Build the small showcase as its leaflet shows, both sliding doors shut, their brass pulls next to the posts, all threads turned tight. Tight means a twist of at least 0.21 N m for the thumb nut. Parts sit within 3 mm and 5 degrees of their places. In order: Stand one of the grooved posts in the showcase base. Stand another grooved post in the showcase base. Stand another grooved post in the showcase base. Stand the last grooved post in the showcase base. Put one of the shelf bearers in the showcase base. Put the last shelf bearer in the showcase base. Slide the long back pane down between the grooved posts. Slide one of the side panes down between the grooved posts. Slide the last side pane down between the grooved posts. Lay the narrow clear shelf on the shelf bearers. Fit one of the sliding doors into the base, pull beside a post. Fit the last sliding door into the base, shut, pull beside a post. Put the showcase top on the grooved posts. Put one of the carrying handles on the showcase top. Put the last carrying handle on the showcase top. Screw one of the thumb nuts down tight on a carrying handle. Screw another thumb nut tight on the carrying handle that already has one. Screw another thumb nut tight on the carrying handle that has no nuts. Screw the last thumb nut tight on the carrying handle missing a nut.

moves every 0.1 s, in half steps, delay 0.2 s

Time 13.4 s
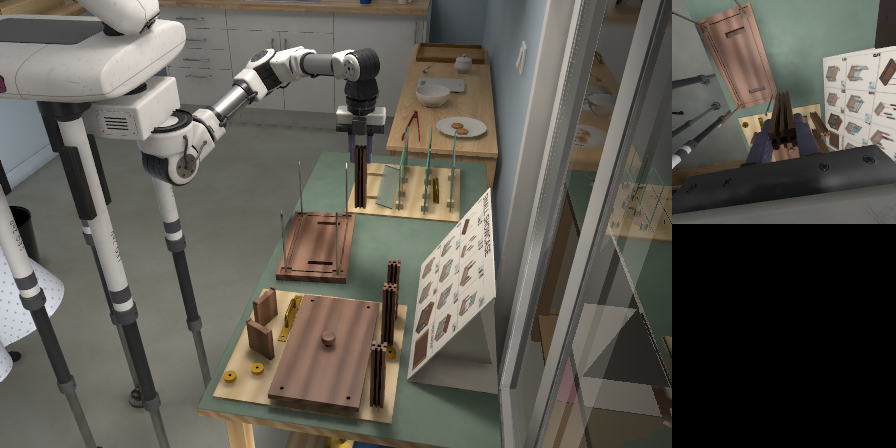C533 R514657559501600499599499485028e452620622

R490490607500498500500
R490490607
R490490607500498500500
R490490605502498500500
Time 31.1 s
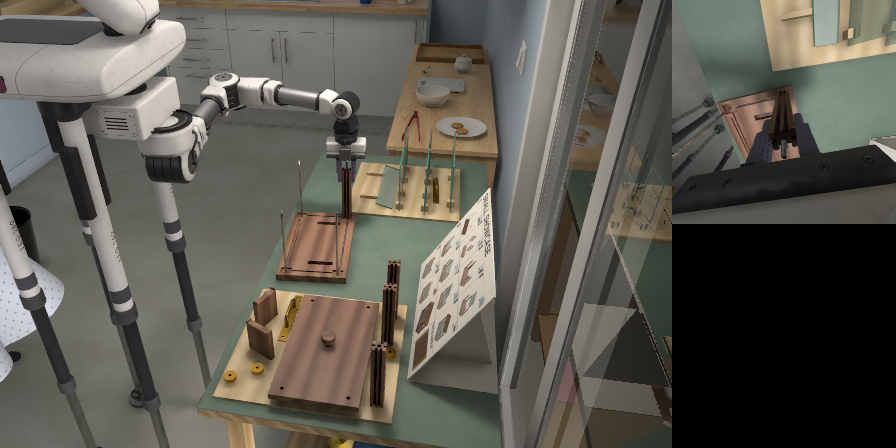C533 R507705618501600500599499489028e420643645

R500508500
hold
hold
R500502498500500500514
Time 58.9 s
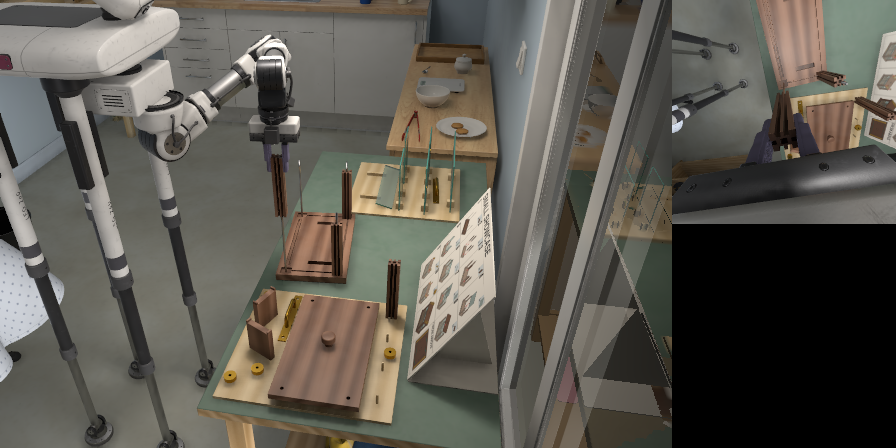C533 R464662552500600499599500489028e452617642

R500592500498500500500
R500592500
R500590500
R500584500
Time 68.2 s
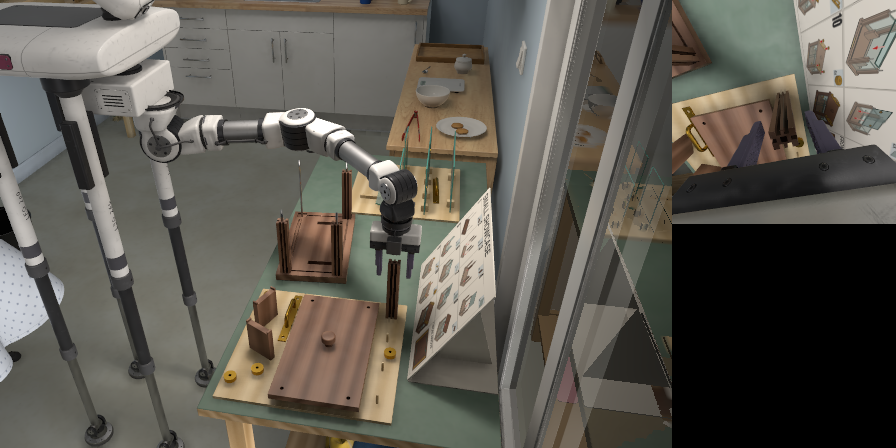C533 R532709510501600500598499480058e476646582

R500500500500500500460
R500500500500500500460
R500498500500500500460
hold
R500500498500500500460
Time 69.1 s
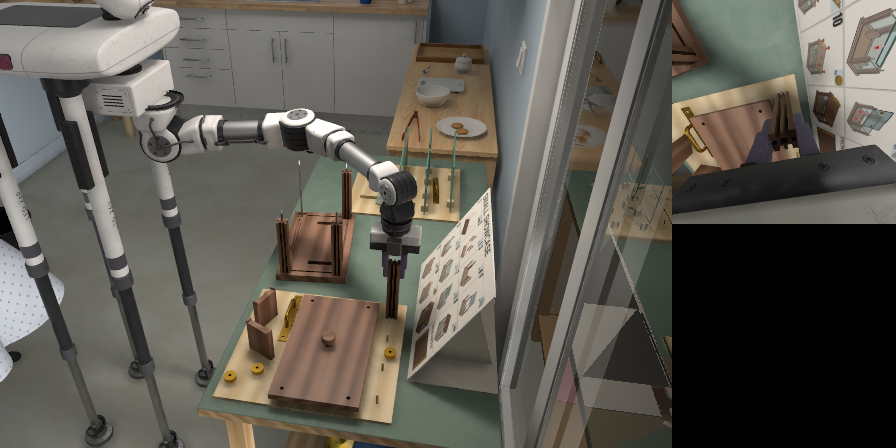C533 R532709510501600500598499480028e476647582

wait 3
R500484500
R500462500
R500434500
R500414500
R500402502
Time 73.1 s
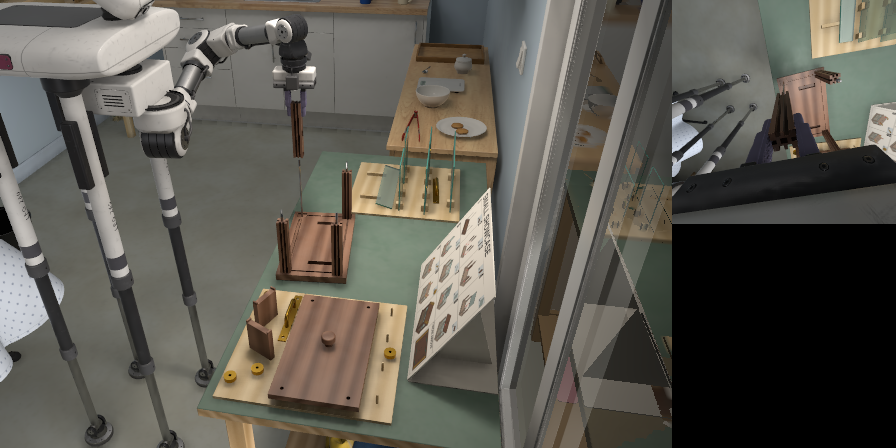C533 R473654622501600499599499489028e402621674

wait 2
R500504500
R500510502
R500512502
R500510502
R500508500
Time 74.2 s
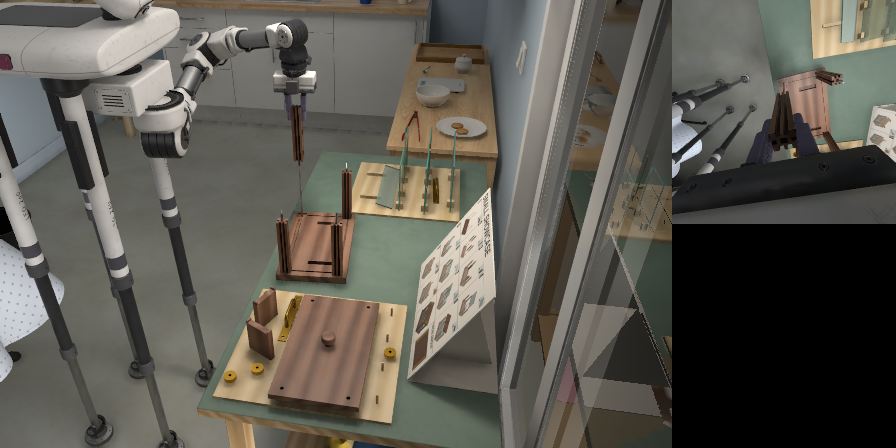C533 R473657622501600499599499489028e402623675

hold
hold
R500516500
R500536500
R500560500
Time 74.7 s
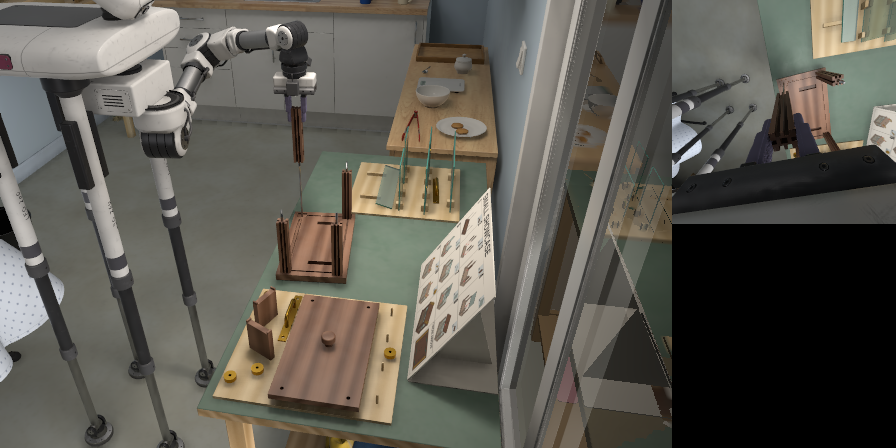C533 R473658622501600499599499489028e402623675

R500578500
R500588500
R500590500
R498592500
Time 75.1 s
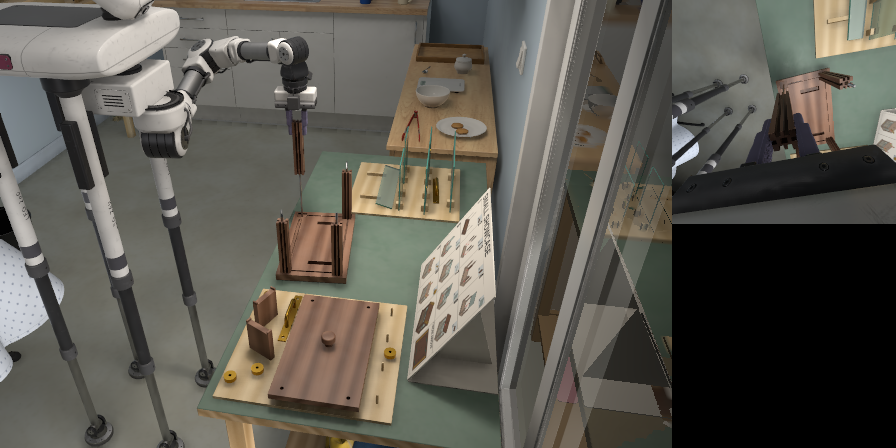C533 R473670622501600499599499488028e402629677

R498590500
R500584500
R500572500
R500552498
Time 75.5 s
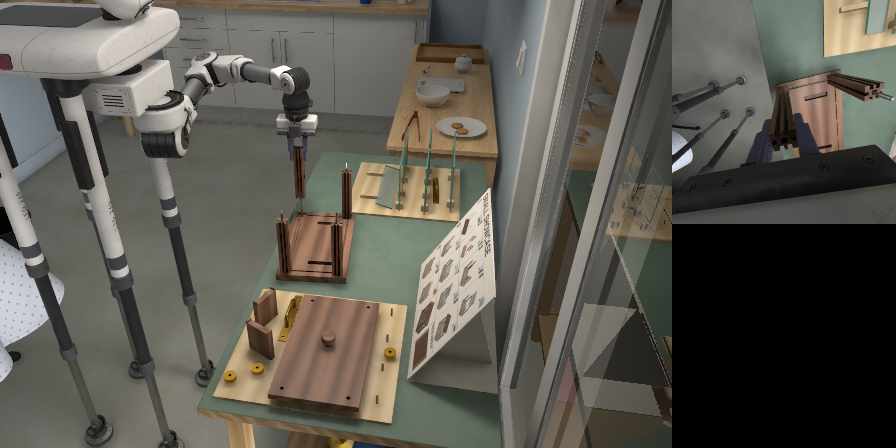C533 R472691622501600499599499488028e402639679

R500534498500498500500
R500516500
hold
hold
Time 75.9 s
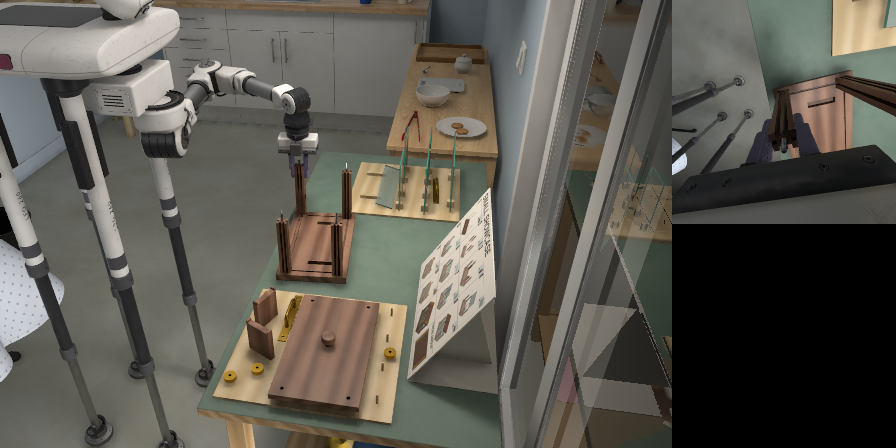C533 R472703622501600499599499489028e402645680

R500500500
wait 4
R500502502
hold
R500502502500498500500
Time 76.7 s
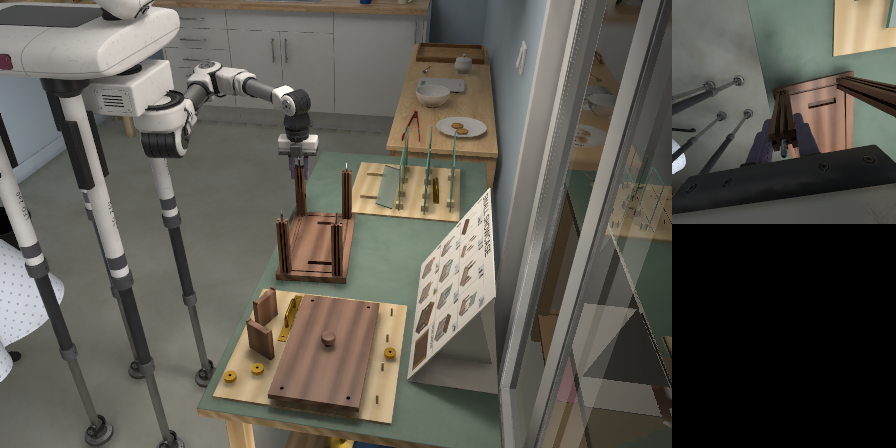C533 R472704622501600499599499489028e402645680

R500504500
R500508500
R500508500
R500506500
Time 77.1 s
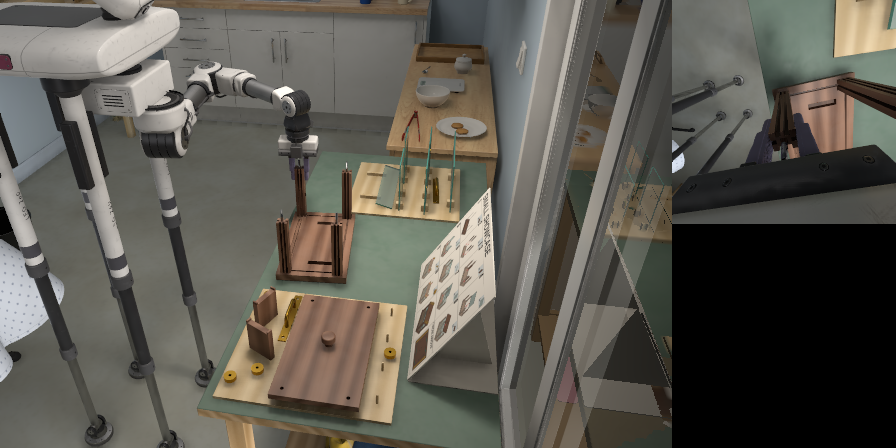C533 R472704622501600499599499490028e402646680

R500506500
R500508500
hold
hold
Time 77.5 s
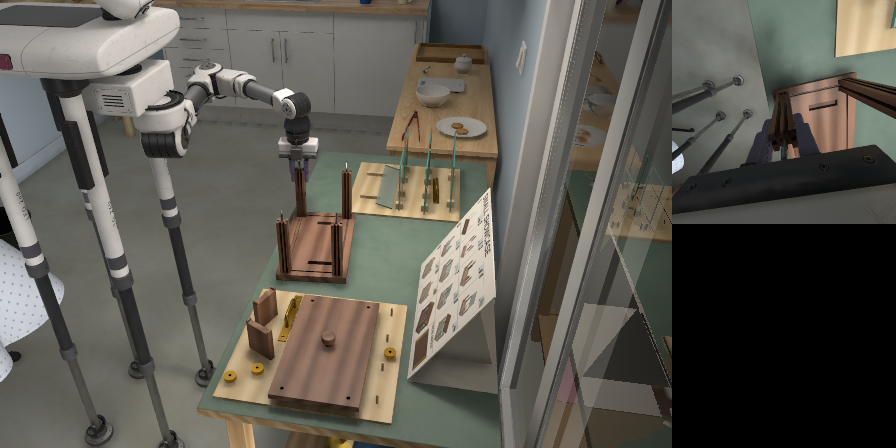C533 R472706622501600499599499490028e402647680

R500500500
hold
hold
hold
R500500500500500500514
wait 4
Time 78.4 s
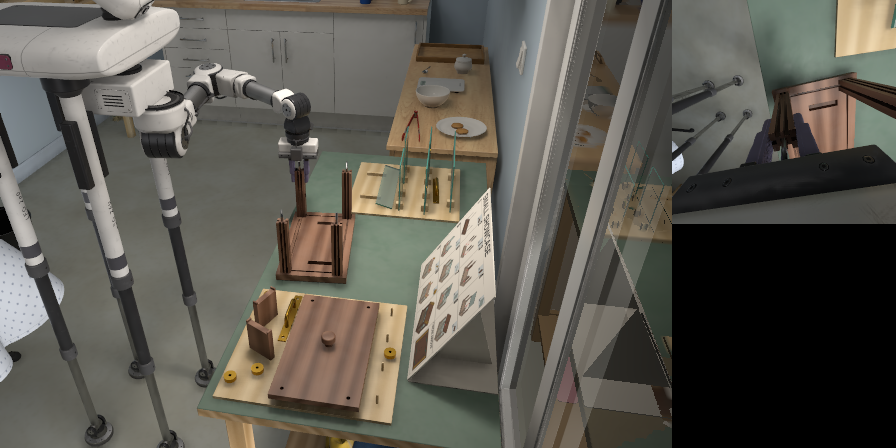C533 R472706622501600499599499490028e402647680

hold
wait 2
R500484500
R500464500
R500436498
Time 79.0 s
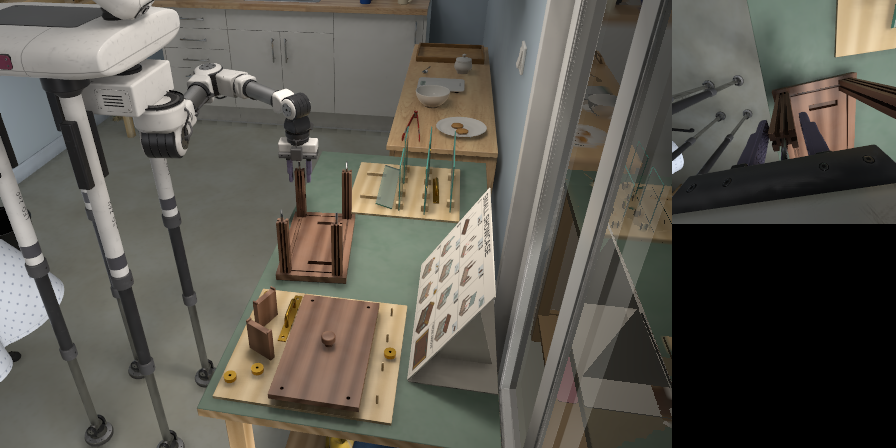C533 R472706622501600499599499490042e402647680

R499416490500502500503
R495416462500504500500
R491432433500508500500
R487462411500512500500
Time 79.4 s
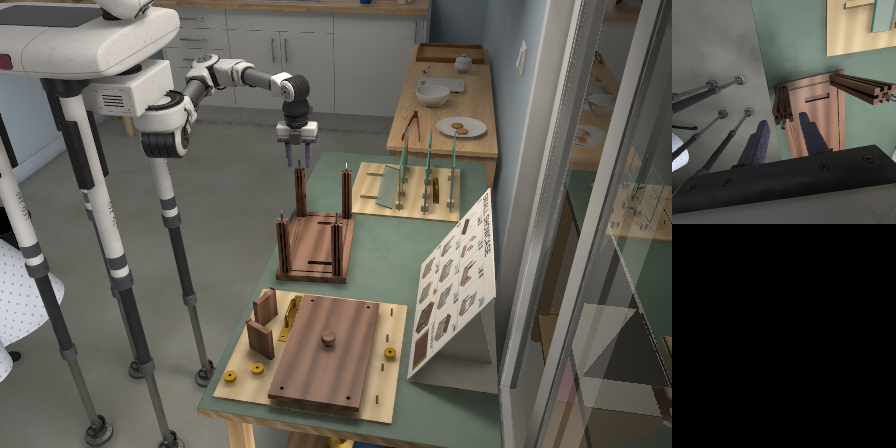C533 R472691620501600499599499489042e402640679

R486486397500514500500
R485498391498514502500
R483500391498514502500
R484502393500514500500
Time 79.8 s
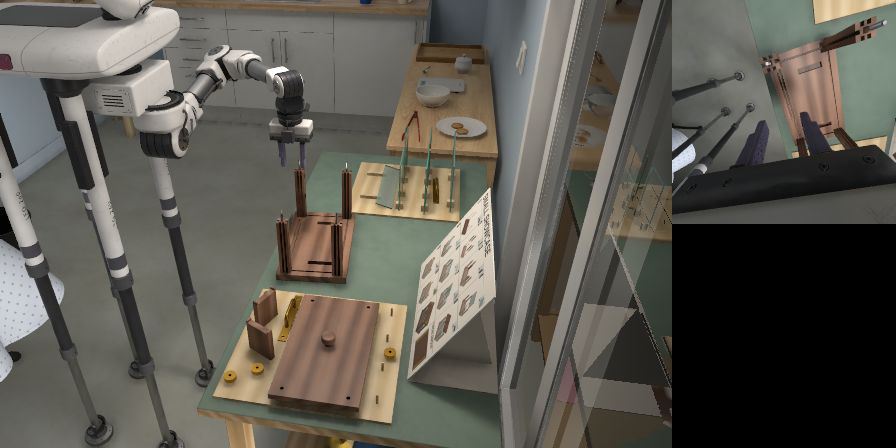C533 R469683600501600499598499480045e414632675

R486500393500514500500
R485500391498514500500
R483500391498514500500
R484500393498514500500
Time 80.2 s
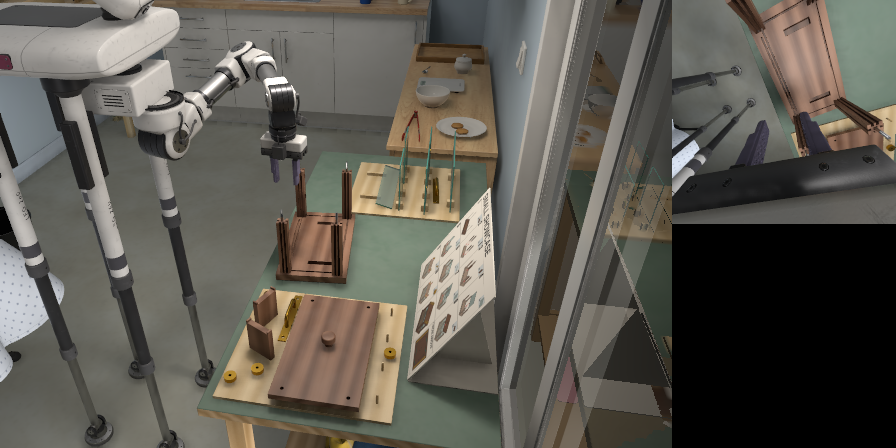C533 R466683576500600499595500470045e433627664

R486500393498514500500e585504411
R486500393498514500500e585520405
R486500393500514500500e574510398
R484500393500514500500
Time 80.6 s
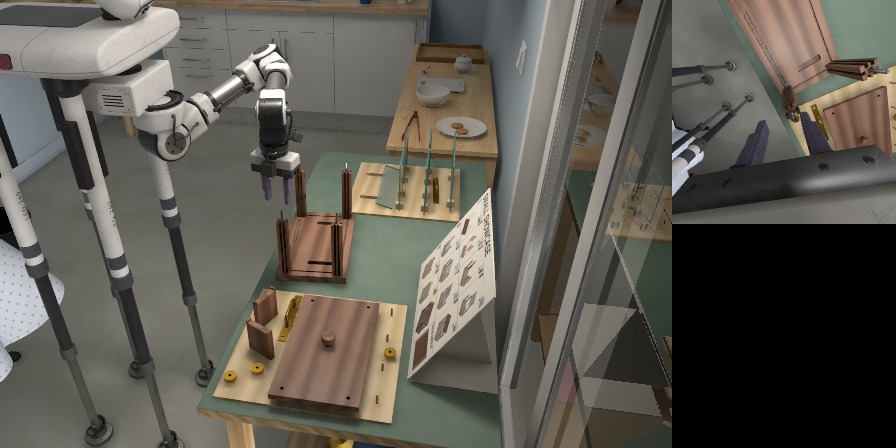C533 R462683552500600499592500460045e452624646

R483500391498514500500
R486502393498512500500
R486508395498512498500
R486528401498512498500
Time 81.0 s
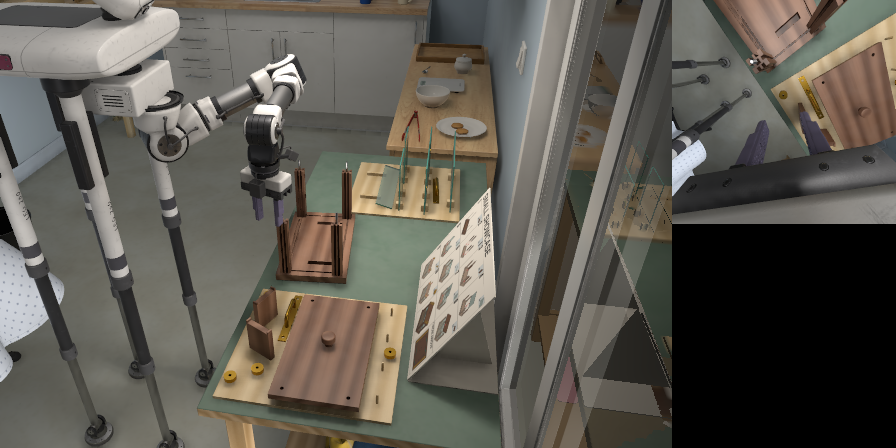C533 R458684528499600499587500451045e466624622

R487552415500512500500
R493580442500508500500
R498598470498504500500
R499594490
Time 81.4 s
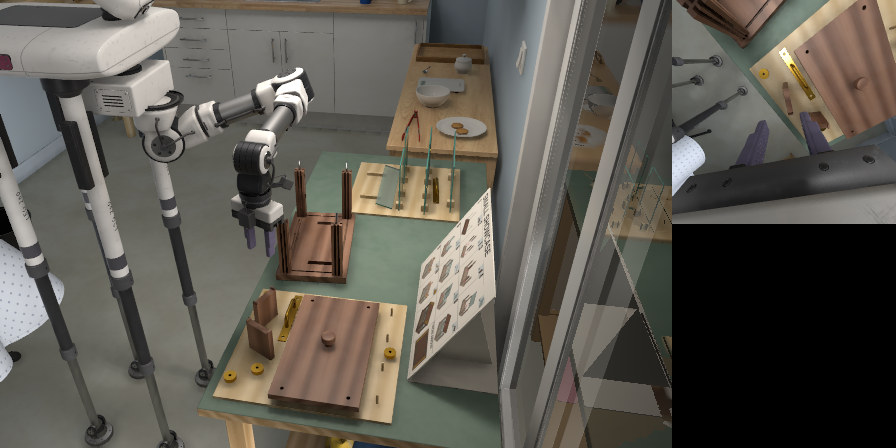C533 R455692508499600500582500443045e472626599

R500582500
R500560502
R500540500
R500520500
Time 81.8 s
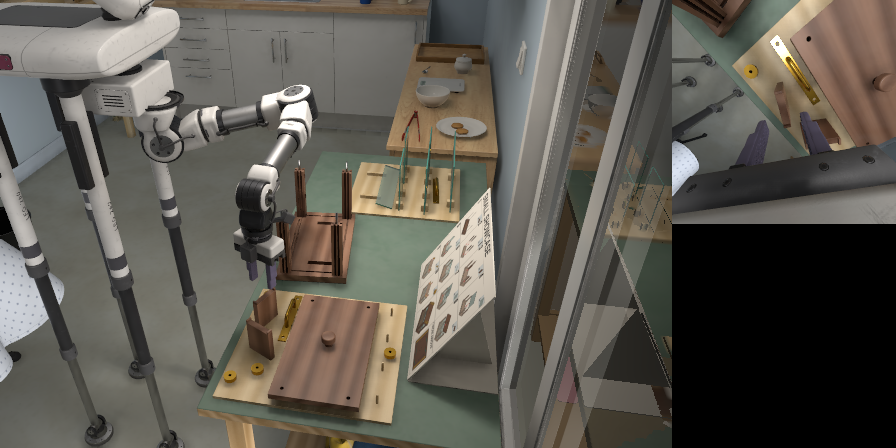C533 R455711506499600499582500442045e475635594

hold
hold
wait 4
R500512502
R500524502
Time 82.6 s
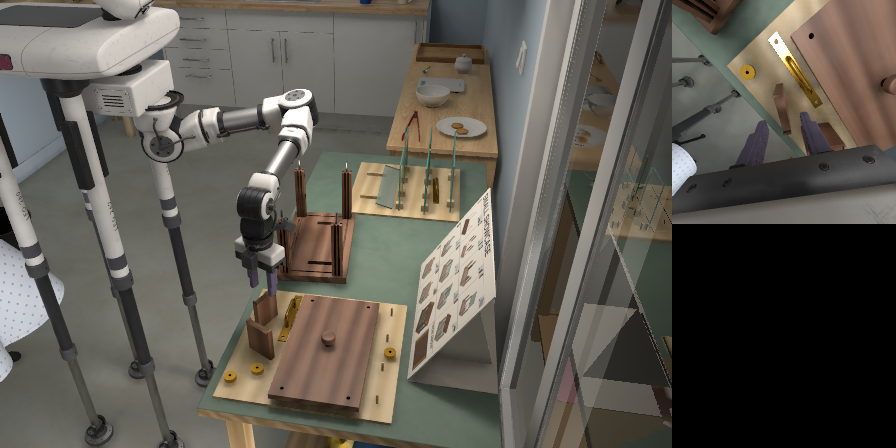C533 R455715506499600499582500442045e476638593

R500534502
R500538500
R500534500
R500524500
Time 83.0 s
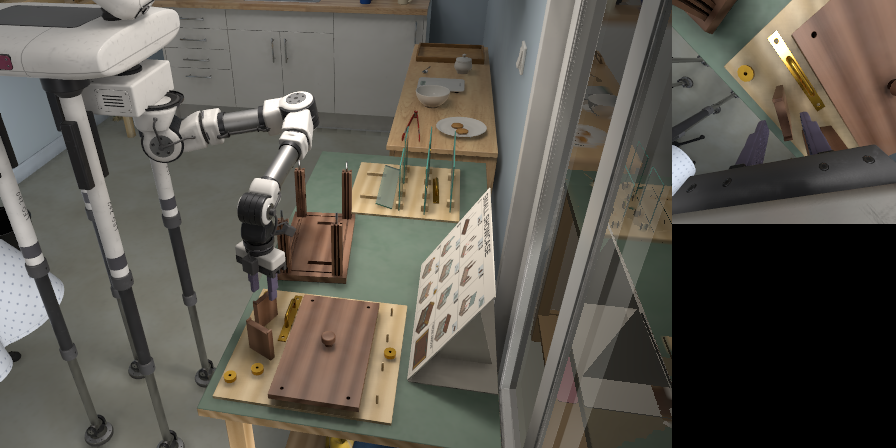C533 R455720506499600499582500442045e476640593

R500512502
hold
hold
R500500500500500500460
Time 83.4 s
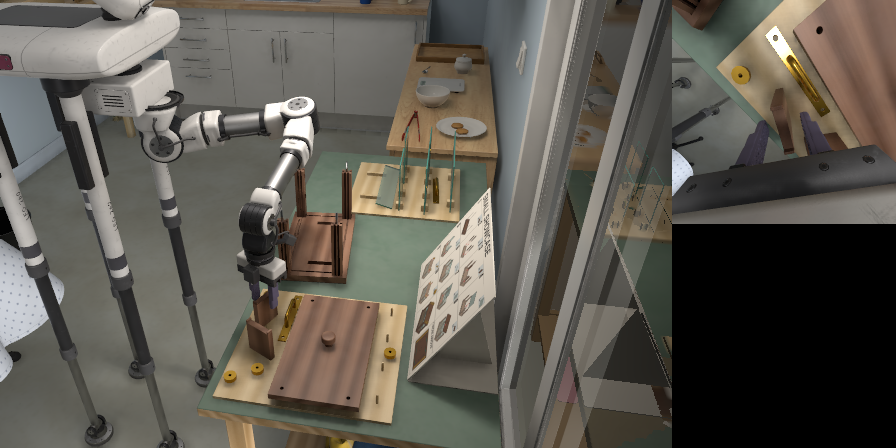C533 R455725507499600499582500442045e476643592

R500500500500500500460
R500500500500500500460
R500500500500500500464
hold
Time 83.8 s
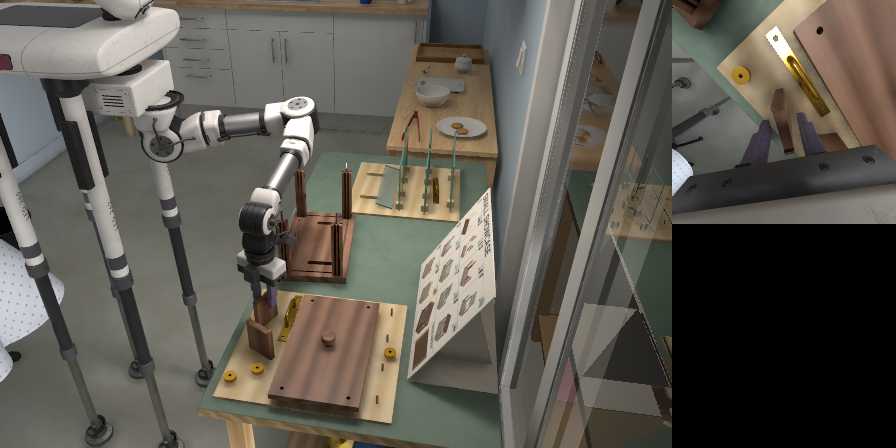C533 R455725507499600499582500442029e476643592

hold
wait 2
R500482500
R500460500
R500432500
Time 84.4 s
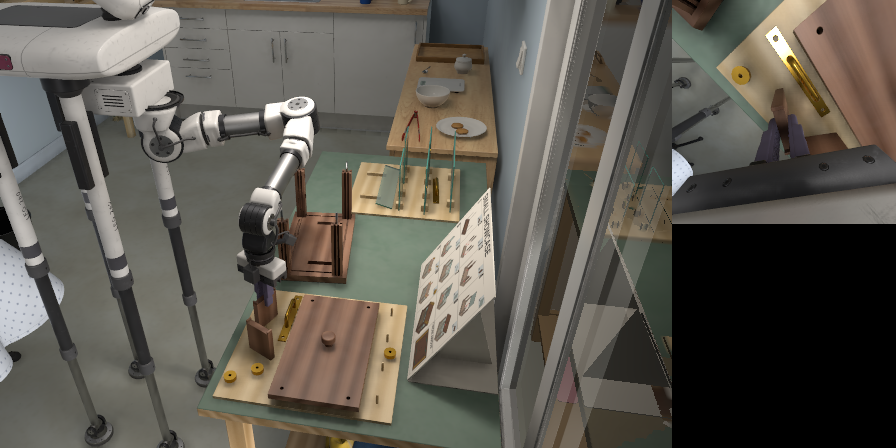C533 R455725507499600499582500442013e476643592

R500410500
R500398500
R500394500502500500500
R500392500
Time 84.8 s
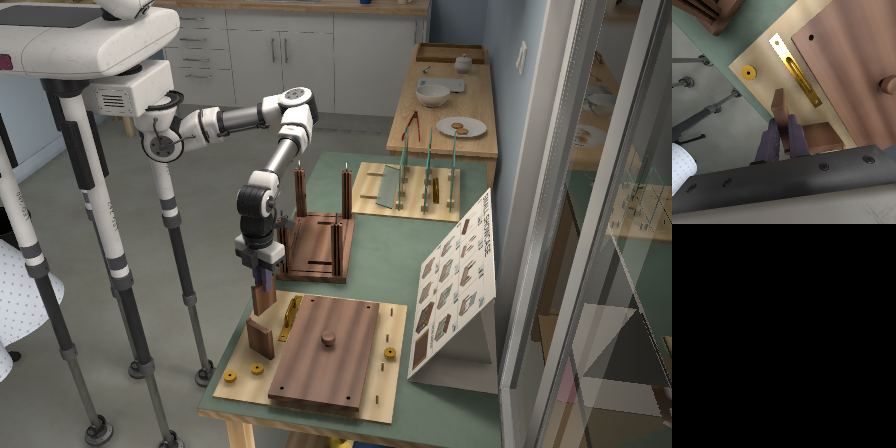C533 R455711507499600499582500442013e475636594

R500392500
R500392498e488464503
R500392500500498500500e498492498
R505396512500494500500e494488504
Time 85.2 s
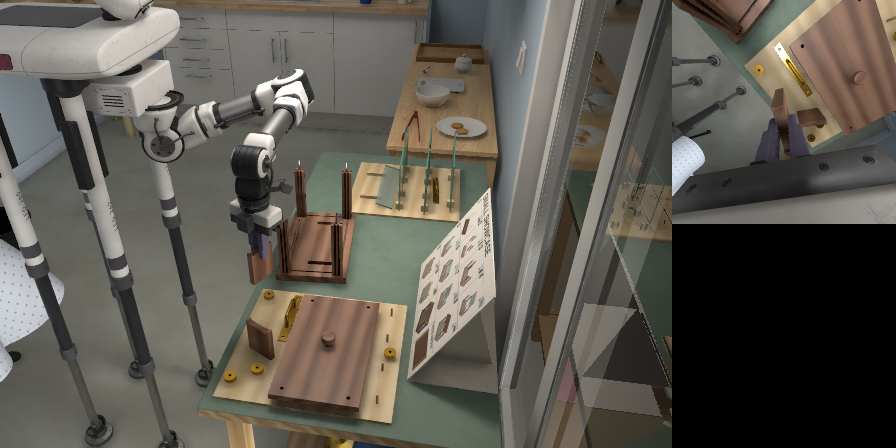C533 R455690506500600499582500443013e472624596

R510404525500486500500
R520434555500468500500
R531470584502452500500
R536504598502444500500
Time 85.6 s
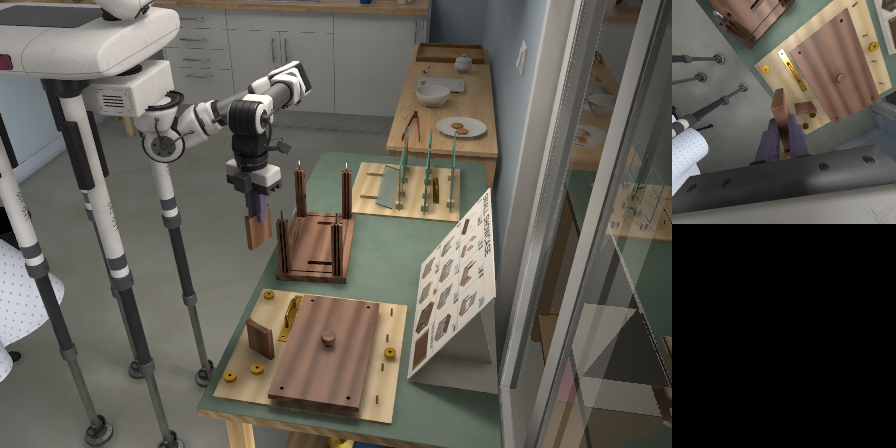C533 R456665509500600499585500447013e470620598

R536524598500444500500
R536534598500444500500
R536536598500444500500
R536536598500444500500
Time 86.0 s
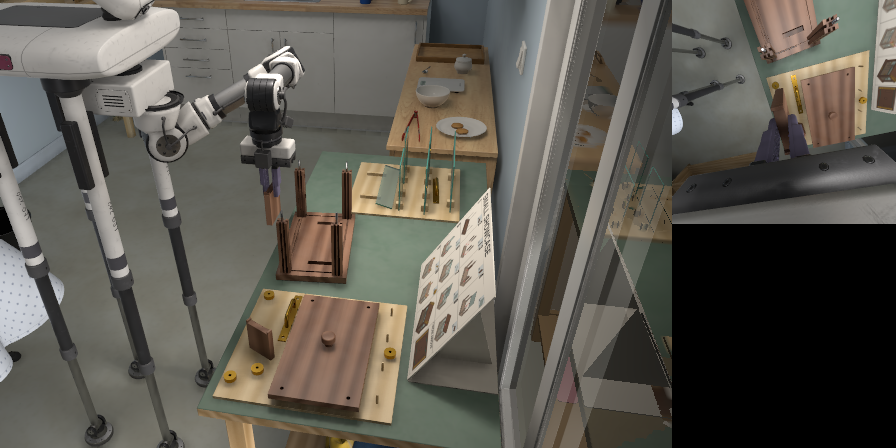C533 R463663529500600499599500484013e464617619

R536534596500444500500
R536534596502444500500
R536534598502444500500
R534534598500444500500
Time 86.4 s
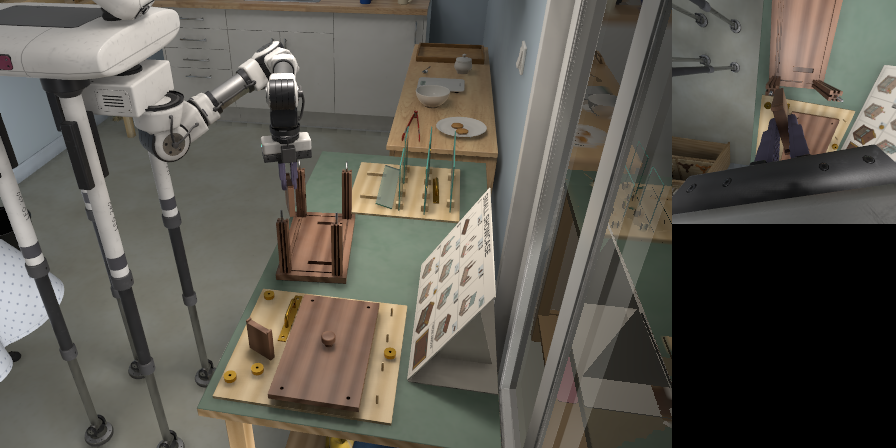C533 R471671550500600498596500527013e455620640

R534534598500444500500
R536534598500444500500
R536534598500444500500
R536532598500444500500
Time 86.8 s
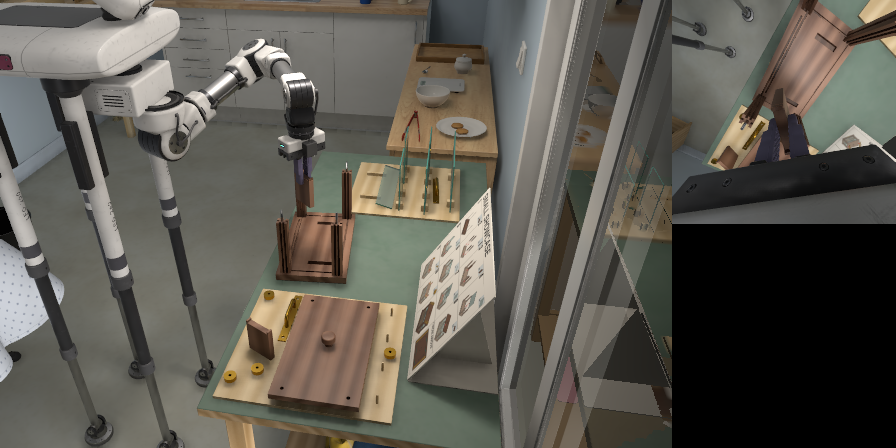C533 R479679572500600499576501564013e442623655

R536534596500446498500
R531542590502448498500
R528550582502452500500
R523556564500464500500
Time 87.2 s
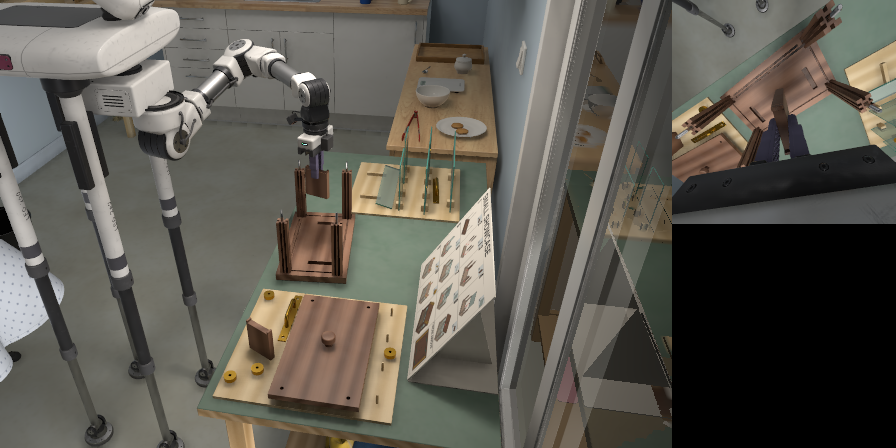C533 R487686593501600498543501590013e430626665

R518560545500476500500
R510566527500484500500
R505568516500490498500
R503568508e506536506
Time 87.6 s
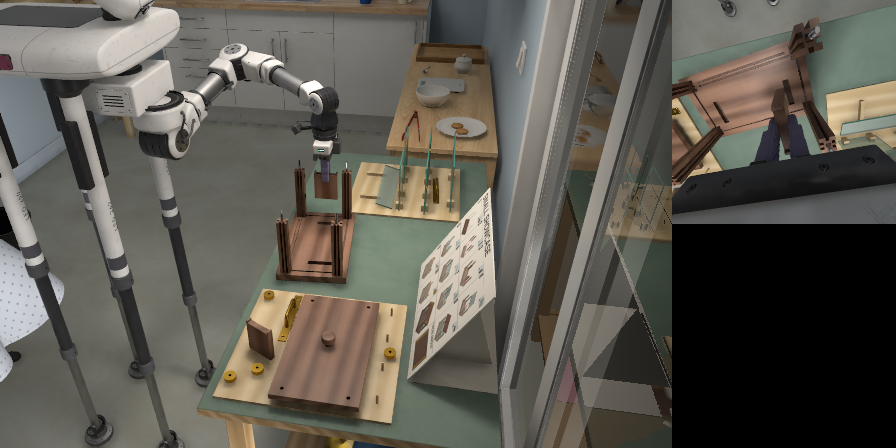C533 R492699608501600499516501599013e425630669

R500564502e510538503
R500552500500500500500
R500536500
R500516500
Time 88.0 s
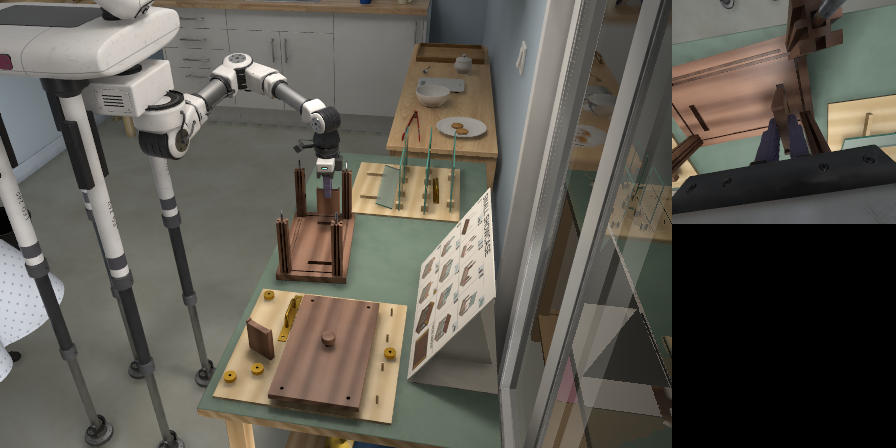C533 R493714610501600499511501599013e427638671

R500504500
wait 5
R500502500
R500506500
R500508500498500502500
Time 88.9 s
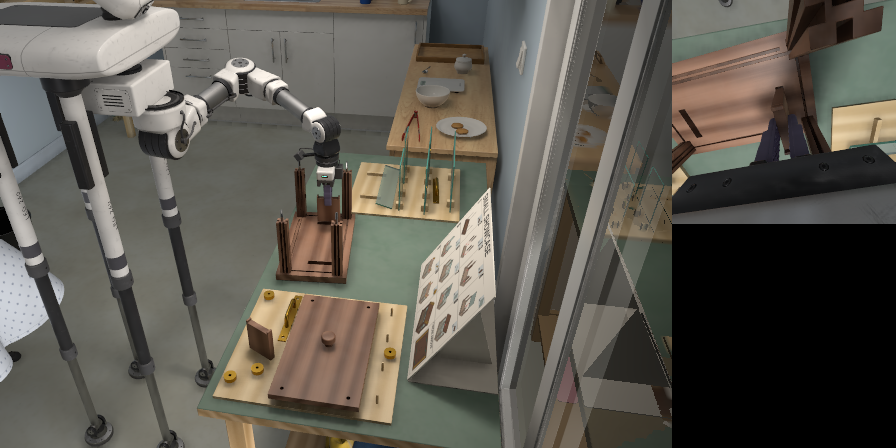C533 R493718610501600499511501599013e427641671

R500508500
R500508500
R500508498
R500508498
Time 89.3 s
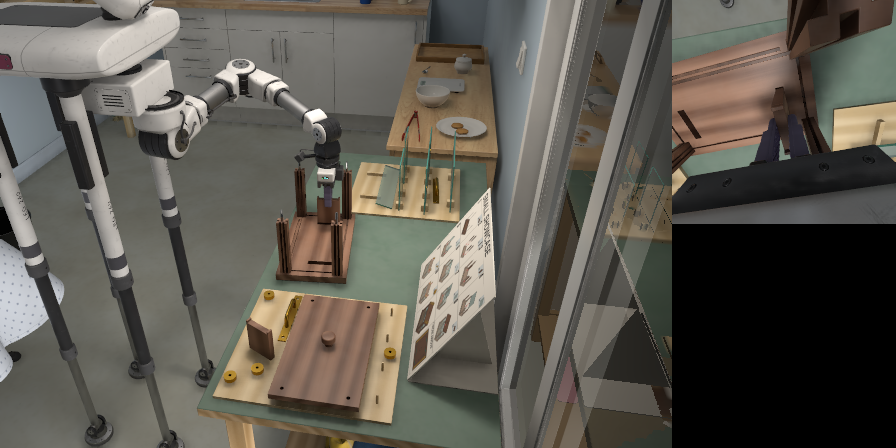C533 R493720610500600498511502599013e428642671

R500508500
hold
R500502500
hold
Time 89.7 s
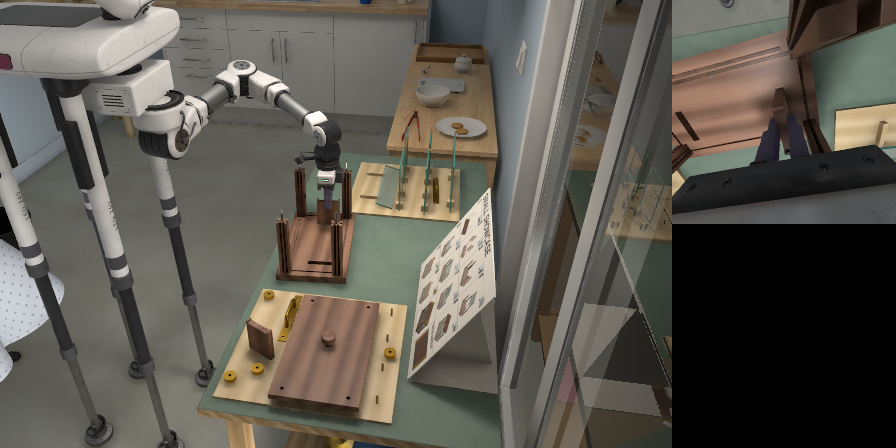C533 R493722610500600498511502599013e428643671

hold
R500506500
R500512500502500498500
R500512500
R500510498502500498500
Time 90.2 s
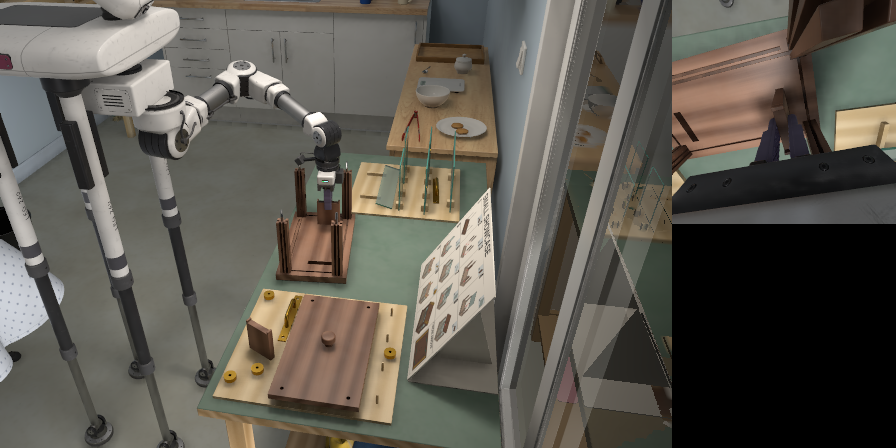C533 R493723610500600498511502599013e428643671

R500508500
hold
hold
R500500500
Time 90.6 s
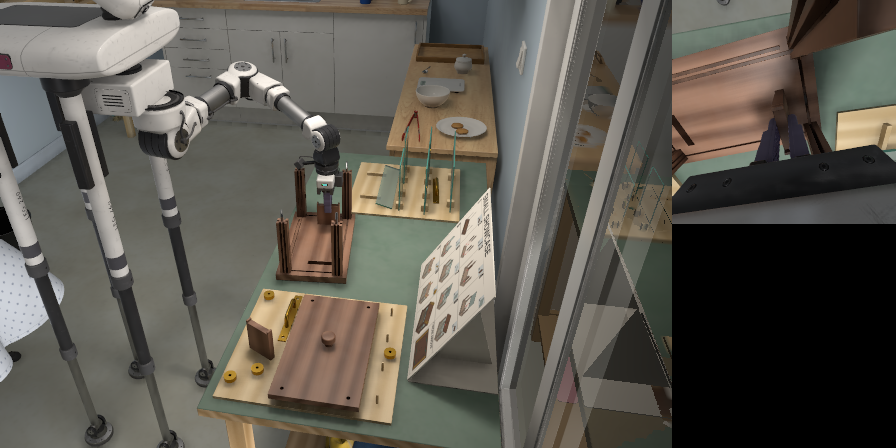C533 R493725609501600500511500599013e429643671

hold
hold
hold
R500500500500500500515
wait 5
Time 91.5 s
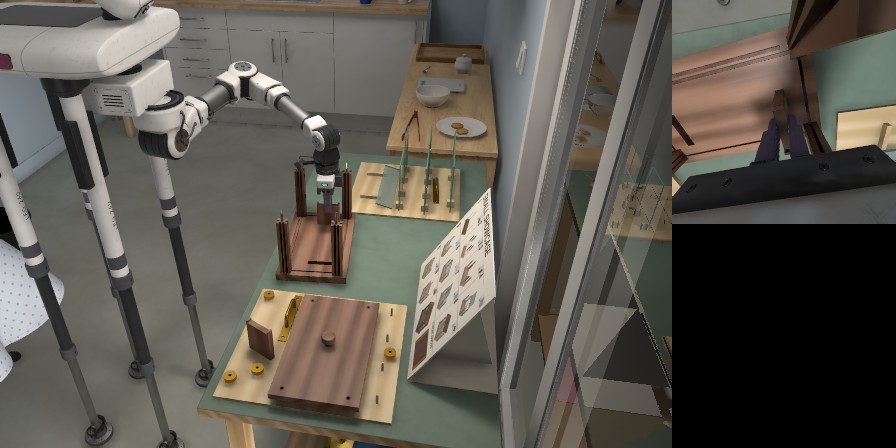C533 R493725609501600500511500599017e429643671

hold
hold
R500486500
R500466500
R500438500
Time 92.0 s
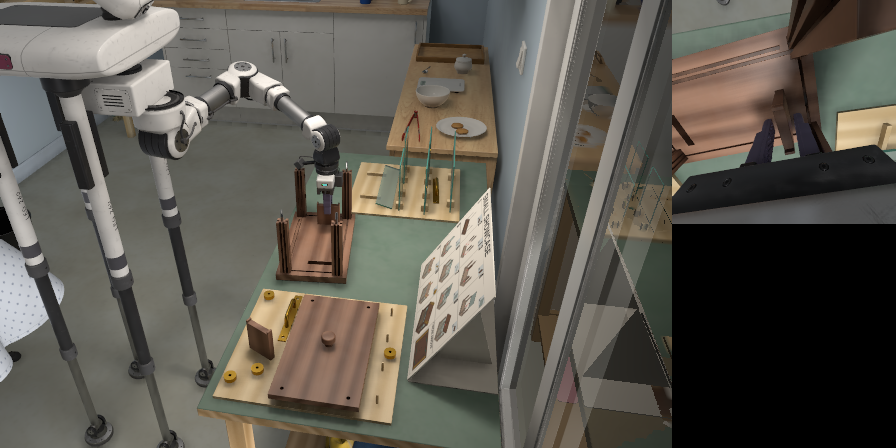C533 R493724609501600499511500599028e428643671

R500416500
R500402502
R500398500
R500396498
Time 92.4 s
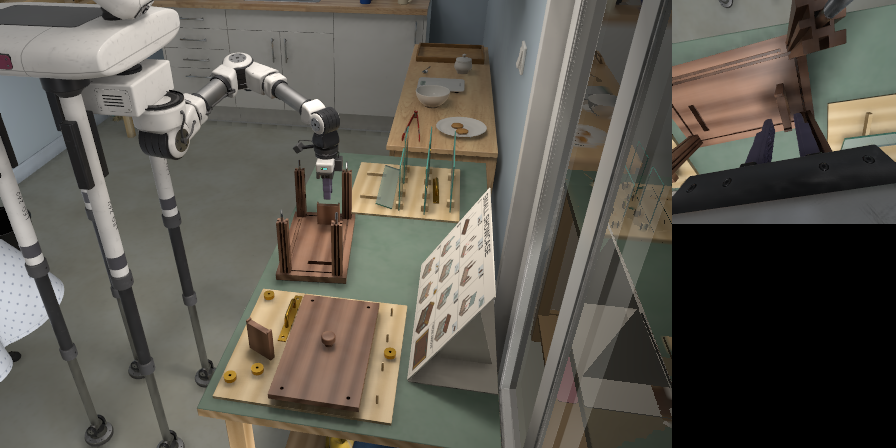C533 R493709610502600500511500599028e427637671

R497398492500504500500
R492408471500514502500
R484424445498524502540
R478456421498536502540
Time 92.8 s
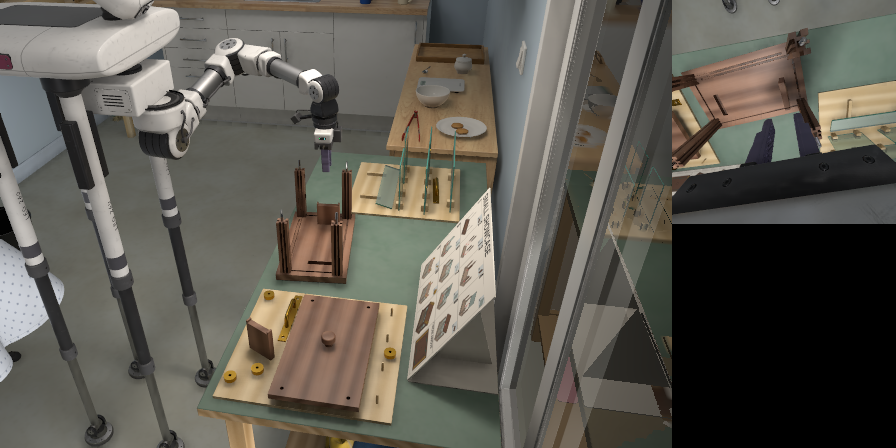C533 R492687608502600500514500599028e423626669

R473488406496544502540
R472508400496548502540
R472516400496548502540
R470518398496548502534
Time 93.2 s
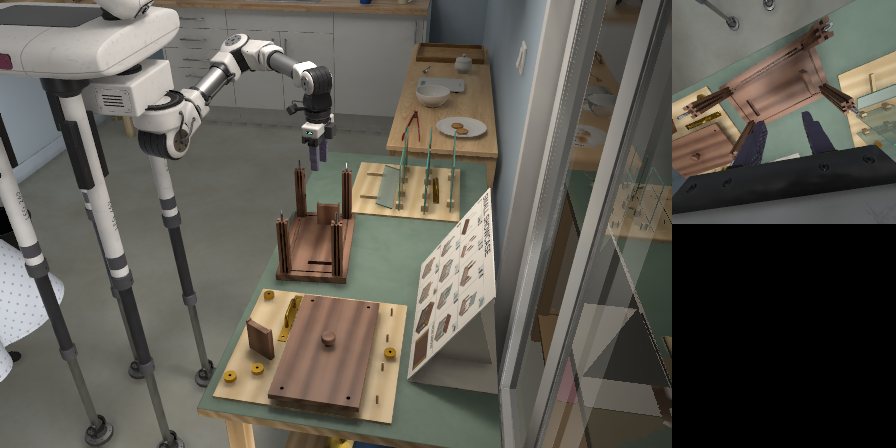C533 R487679590500600497541502591057e430622664

R470520398496548502500
R472518400494548500500e566524451
R472518400494546500500
R470518400494546500500
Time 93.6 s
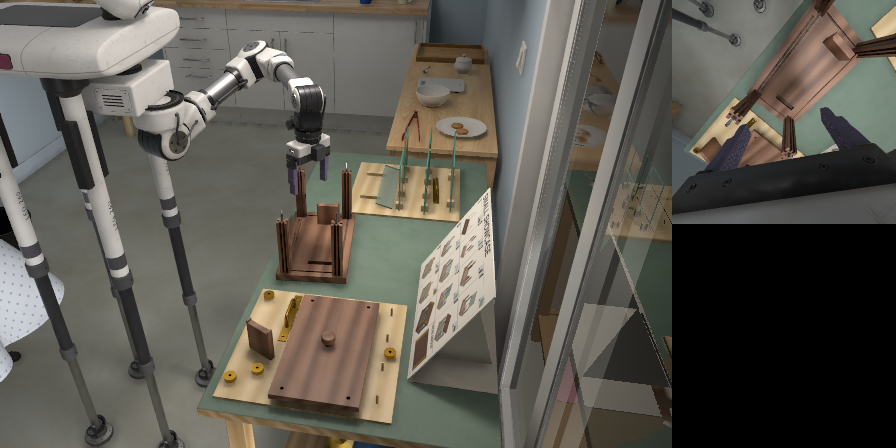C533 R481683568498600496571505570098e444624655

R470518400494548500500
R470518400494548500500
R470518400494546500500
R472518400492546499500
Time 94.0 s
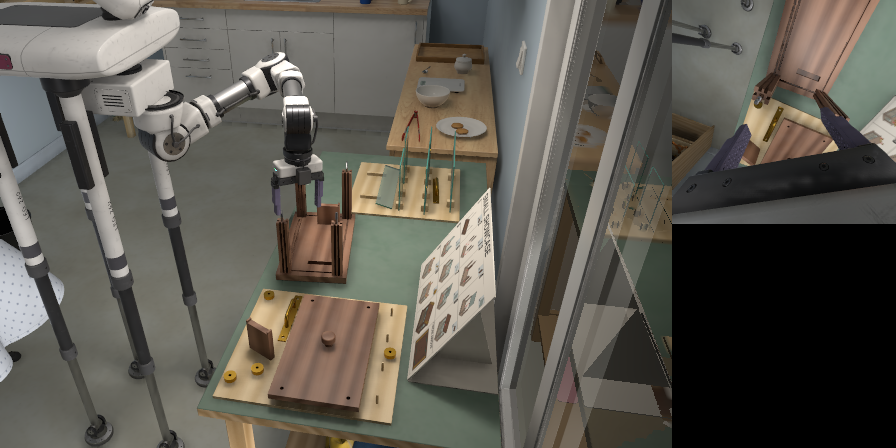C533 R474687546495600493592507540098e458628641

R472518400492548499500
R470516400494548498500
R470516400494546498500
R472518400492546497500
